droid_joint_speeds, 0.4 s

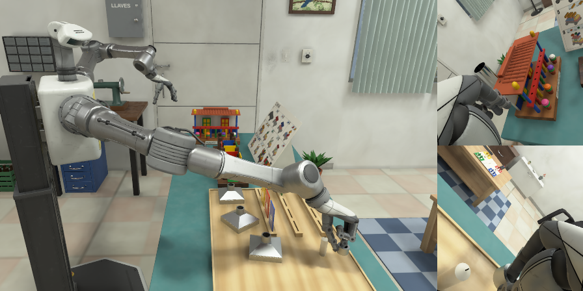R joints 51 82 -72 66 63 -39 37, 652 -785 82, -7 -25 -97, 92 -40 4, 0, tips 17 44 134, 18 58 135, 7 47 73, -11 44 64. L joints 91 96 -77 125 -104 73 -111, 512 331 266, 0 0 -100, -97 -26 0, 104, tips 9 10 133, 25 -112 135, 6 -113 135, -11 -113 131. Torso joints 695. Base. Camera 36 -1272 649, 42 84 -36, 90 -44 1

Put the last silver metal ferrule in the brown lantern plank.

[0.02, 0.13, 0.11, 0.74, -0.44, -0.40, 0.58, 1.00, 0.000, 0.000, 0.000, 0.000, 0.000, 0.000, 0.000, 0.003, -0.009, 0.000, 0.003, -0.007, 0.00, 0.00, 0.00, 0.00, 0.00, 0.00, 0.00, 0.00, 0.000, 0.000, 0.000, 0.000, 0.000, 0.000, 0.000, 0.000, 0.000, 0.000, 0.000, 0.000, -0.001, 0.000, 0.000, 0.000]
